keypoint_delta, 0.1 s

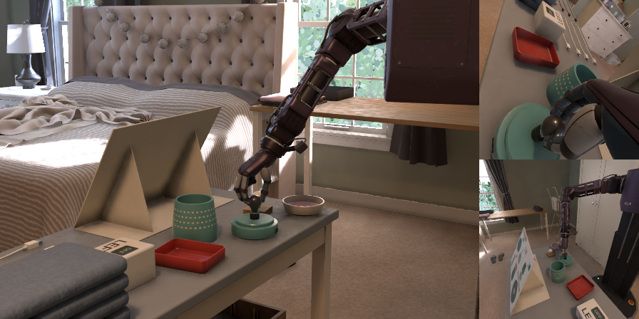R 32 430 1467, 0 100 0, -93 0 -37, 24, tips 11 20 104, 20 56 105, 4 57 105, -8 35 47, -18 35 43. Base. Camera 516, 0 22 98, 100 1 0

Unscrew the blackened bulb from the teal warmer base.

R500501499478501506523501495t505533486i498484494m500485494r500499501l500500500 B500500500
